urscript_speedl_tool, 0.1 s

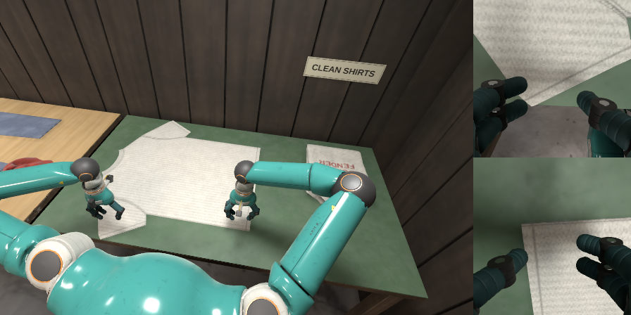R 55 773 500, 0 100 -1, -99 0 16, 43, tips 0 -31 145, 12 29 146, -12 29 146. L -414 769 485, -1 100 -1, 99 1 -16, 44, tips 0 31 146, 12 -30 146, -12 -30 146. Base. Camera 1652, 3 69 72, 100 -5 0

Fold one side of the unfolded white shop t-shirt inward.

speedl(in_tool([-0.003, 0.004, 0.054, 0.00, 0.00, 0.00]), a=5) # right
rq_move(167) # right
set_thumb([0.000, 0.000, 0.000]) # right
set_index([0.000, 0.000, 0.000]) # right
set_middle([0.000, 0.000, 0.000]) # right
speedl(in_tool([-0.001, -0.007, 0.056, 0.03, 0.02, -0.04]), a=5) # left
rq_move(167) # left
set_thumb([0.000, 0.000, 0.000]) # left
set_index([0.000, 0.000, 0.000]) # left
set_middle([0.000, 0.000, 0.000]) # left
set_base([0.000, 0.000, 0.00])
